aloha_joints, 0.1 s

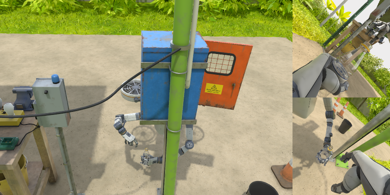R joints -31 72 57 109 116 -98 -54, 293 -346 488, 2 1 -100, 36 93 2, 79, tips 15 1 124, 24 96 125, 6 96 125, -10 40 66, -21 39 59. L joints 37 5 -98 65 23 36 101, 263 -238 300, -56 -83 1, -82 55 -14, 24, tips 15 -16 123, 21 -62 124, 4 -49 124, -13 -55 120, -28 -89 109. Torso joints 23. Camera 1777 -324 2029, -82 5 -57, 4 100 3
[0.654, 0.095, -1.712, 1.132, 0.409, 0.623, 1.758, 0.25, 0.015, -0.016, 0.123, 0.021, -0.062, 0.124, 0.004, -0.049, 0.124, -0.013, -0.055, 0.120, -0.028, -0.089, 0.109, -0.538, 1.261, 1.001, 1.897, 2.030, -1.709, -0.946, 0.83, 0.015, 0.001, 0.124, 0.024, 0.096, 0.125, 0.006, 0.096, 0.125, -0.010, 0.040, 0.066, -0.021, 0.039, 0.059, 0.023]

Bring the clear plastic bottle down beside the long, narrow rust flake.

[0.655, 0.095, -1.712, 1.132, 0.409, 0.623, 1.758, 0.10, 0.015, -0.028, 0.122, 0.020, -0.057, 0.123, 0.005, -0.043, 0.122, -0.013, -0.055, 0.120, -0.027, -0.089, 0.109, -0.534, 1.238, 0.966, 2.076, 2.022, -1.621, -0.815, 0.68, 0.015, 0.006, 0.124, 0.023, 0.084, 0.125, 0.006, 0.084, 0.125, -0.010, 0.040, 0.066, -0.021, 0.039, 0.059, 0.023]
